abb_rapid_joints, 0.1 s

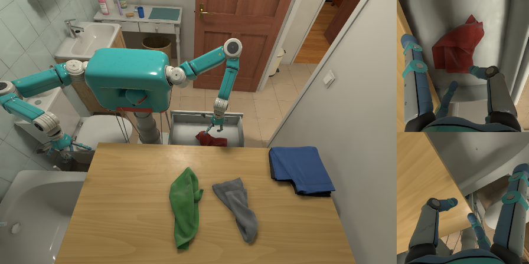R joints 79 67 -68 117 87 -83 -128, 445 -241 1000, 17 4 -98, -95 -25 -17, 31, tips 0 -22 123, 96 0 109, 0 22 123, -96 0 108. L joints 58 130 -102 138 -94 46 -122, 163 510 892, 0 -1 -100, -77 -63 1, 32, tips 0 23 123, 93 0 112, 0 -22 123, -94 0 110. Torso joints 450. Base. Camera 883 376 1881, -57 2 -82, -3 100 4
T_ROB_R: MoveAbsJ [78.9,67.5,-68.0,116.8,87.3,-83.0,-127.9], vmax, fine, tool0;
T_ROB_R: g_MoveTo 30.5;
T_ROB_R: Set_thumb [0.0,-22.0,123.1];
T_ROB_R: Set_index [96.2,0.0,108.7];
T_ROB_R: Set_middle [0.0,21.9,123.3];
T_ROB_R: Set_ring [-96.0,0.0,108.4];
T_ROB_L: MoveAbsJ [58.3,130.1,-101.6,137.8,-94.2,45.5,-122.3], vmax, fine, tool0;
T_ROB_L: g_MoveTo 31.8;
T_ROB_L: Set_thumb [0.0,22.7,123.4];
T_ROB_L: Set_index [92.6,0.0,111.7];
T_ROB_L: Set_middle [0.0,-22.5,123.4];
T_ROB_L: Set_ring [-94.5,0.0,110.1];
Set_torso [449.9];
Set_base [0.0,0.0,0.0];

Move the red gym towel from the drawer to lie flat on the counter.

T_ROB_R: g_MoveTo 30.4;
T_ROB_R: Set_index [95.7,0.0,109.1];
T_ROB_R: Set_middle [0.0,21.8,123.3];
T_ROB_R: Set_ring [-96.3,0.0,108.1];
T_ROB_L: MoveAbsJ [57.5,129.9,-102.5,137.9,-95.9,43.8,-114.0], vmax, fine, tool0;
T_ROB_L: g_MoveTo 32.2;
T_ROB_L: Set_thumb [0.0,22.4,123.6];
T_ROB_L: Set_index [95.6,0.0,108.9];
T_ROB_L: Set_middle [0.0,-22.6,123.5];
T_ROB_L: Set_ring [-96.5,0.0,108.1];
Set_base [-0.1,0.0,0.0];
